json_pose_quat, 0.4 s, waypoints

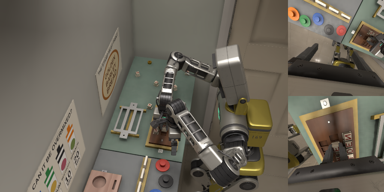R 371 0 50, 0 0 -100, 99 -12 0, 19. L 325 229 242, 0 0 -100, 7 -100 0, 110. Base. Camera 345 1084 1382, 8 -70 -71, -99 -10 -2
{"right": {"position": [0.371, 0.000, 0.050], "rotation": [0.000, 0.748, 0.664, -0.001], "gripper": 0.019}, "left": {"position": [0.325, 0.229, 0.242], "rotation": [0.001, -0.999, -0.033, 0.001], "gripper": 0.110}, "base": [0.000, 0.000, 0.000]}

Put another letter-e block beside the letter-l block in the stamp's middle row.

{"right": {"position": [0.371, 0.000, 0.040], "gripper": 0.000}, "base": [0.000, 0.000, -0.001]}
